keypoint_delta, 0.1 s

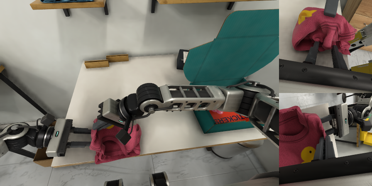R -138 373 168, -78 62 -9, -61 -79 -7, 2. L -176 440 155, 91 41 11, 12 0 -99, 33. Base. Head -8 50. Camera 1248, 0 77 64, 100 0 0

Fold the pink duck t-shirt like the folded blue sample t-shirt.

R500500500497496500503503500 L508501501501499495500499504 B500500500
